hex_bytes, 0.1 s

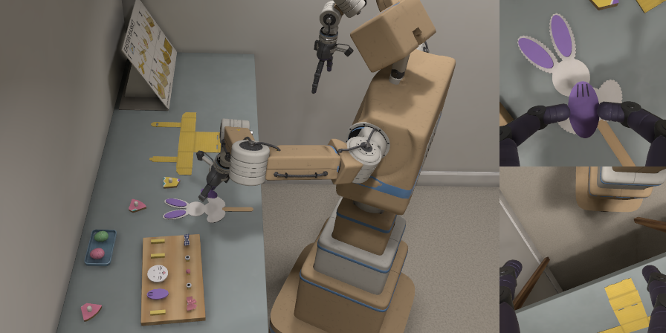R 288 1062 1600, 0 100 0, -43 0 -90, 126, tips 0 -74 146, 0 74 147. L -79 1252 1227, -30 94 16, 49 1 87, 25, tips 0 22 130, 0 -20 131. Base. Camera 1327, 3 68 73, 100 -4 0

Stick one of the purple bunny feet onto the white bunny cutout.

8008008008008008000008008008008008008007C88898997CA7FA88FEA2800800800800800800800800800
